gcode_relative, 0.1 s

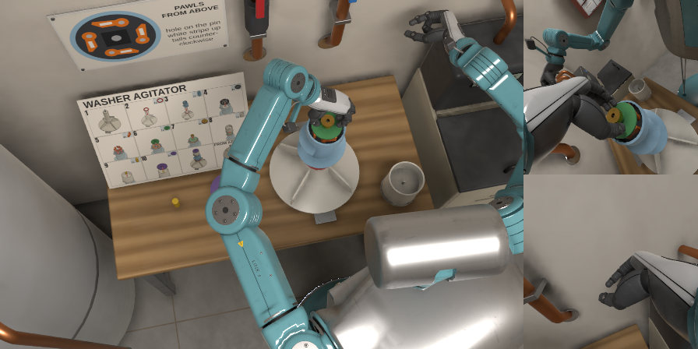R 569 -377 392, 67 47 -57, 58 -82 0, 7, tips 15 31 124, 15 62 126, 7 44 74. L 483 -91 354, 0 0 -100, 42 91 0, 36, tips 16 -21 124, 24 -72 125, 7 -72 125. Base. Camera 109 316 1541, 27 -17 -95, -52 -86 0

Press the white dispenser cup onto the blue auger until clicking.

T1 G91 G1 X0.0 Y0.0 Z0.0 A0.0 B0.0 C0.0 S6.9
T2 G91 G1 X0.0 Y0.0 Z5.0 A0.0 B0.0 C0.0 S29.3
T2 M100 (thumb) 0.7 -6.2 -1.0
T2 M100 (index) -1.0 3.1 0.0
T2 M100 (middle) -0.1 3.1 0.0
